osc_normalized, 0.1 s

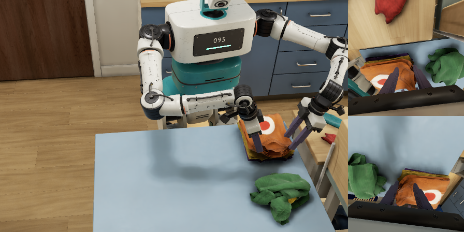R 451 57 910, 0 35 -94, -98 18 6, 50. L 474 183 910, -12 -33 -94, 98 -18 -6, 50. Base. Camera 1442 -594 2037, -71 23 -66, 30 96 2

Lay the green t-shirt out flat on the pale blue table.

[0.015, -0.006, 0.012, 0.003, -0.008, 0.000, 0.21, 0.009, -0.004, 0.010, 0.000, -0.006, -0.001, 0.22, 0.000, 0.000, 0.000]
